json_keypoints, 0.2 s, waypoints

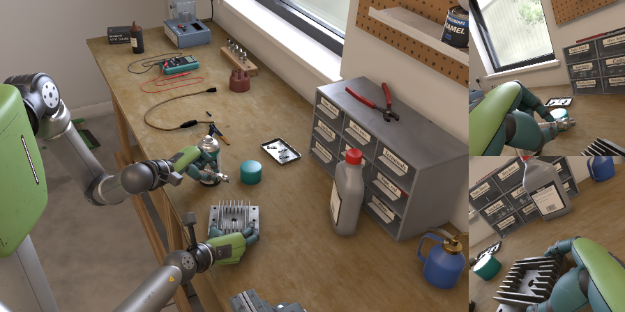R 539 170 35, -11 91 -40, 99 12 1, 79, tips 16 2 125, 24 96 126, 7 96 125, -11 42 56, -22 42 51. L 474 264 129, 58 35 -74, -21 -82 -54, 0, tips 15 -36 125, 17 -56 126, 7 -45 63, -10 -42 56, -22 -42 51. Camera 682 -644 887, -13 79 -60, 99 16 -1
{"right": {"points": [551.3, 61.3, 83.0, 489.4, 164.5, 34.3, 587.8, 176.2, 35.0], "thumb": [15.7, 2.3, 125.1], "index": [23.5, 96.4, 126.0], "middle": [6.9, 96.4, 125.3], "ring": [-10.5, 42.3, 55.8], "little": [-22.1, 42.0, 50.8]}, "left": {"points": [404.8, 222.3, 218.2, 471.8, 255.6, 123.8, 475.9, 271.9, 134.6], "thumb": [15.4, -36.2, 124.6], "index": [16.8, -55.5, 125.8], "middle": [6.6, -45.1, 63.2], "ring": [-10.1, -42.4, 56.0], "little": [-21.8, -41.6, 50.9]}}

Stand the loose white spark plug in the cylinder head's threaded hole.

{"right": {"points": [551.5, 61.4, 82.6, 497.1, 165.5, 34.0, 580.4, 175.4, 34.4], "thumb": [15.3, 12.1, 125.6], "index": [23.3, 91.8, 126.8], "middle": [6.5, 90.4, 125.5], "ring": [-9.8, 41.8, 56.0], "little": [-21.7, 42.0, 50.7]}, "left": {"points": [417.0, 214.3, 235.9, 478.6, 249.7, 138.6, 487.6, 262.5, 151.1], "thumb": [18.4, -49.2, 119.6], "index": [18.6, -42.7, 120.9], "middle": [6.6, -45.1, 64.0], "ring": [-10.1, -43.4, 56.0], "little": [-21.4, -41.6, 50.9]}}
